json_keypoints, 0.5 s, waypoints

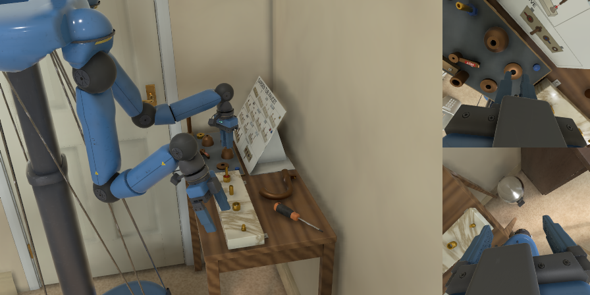R 330 -426 220, 29 -24 -93, -64 -77 0, 94. L 555 188 106, 0 0 -100, 42 -91 0, 19. Base. Camera 52 -1477 1009, 24 85 -47, 95 -30 -6
{"right": {"points": [295.4, -397.0, 330.8, 366.7, -381.8, 219.7, 293.9, -469.5, 219.5]}, "left": {"points": [554.9, 188.7, 226.0, 563.2, 170.4, 106.1, 546.8, 205.9, 105.9]}, "base": [0.0, 0.0, 0.000]}

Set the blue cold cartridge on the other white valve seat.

{"right": {"points": [295.4, -397.2, 330.6, 366.7, -382.0, 219.5, 293.8, -469.7, 219.3]}, "left": {"points": [600.2, 327.8, 190.5, 608.9, 310.1, 70.5, 592.5, 345.6, 70.5]}}
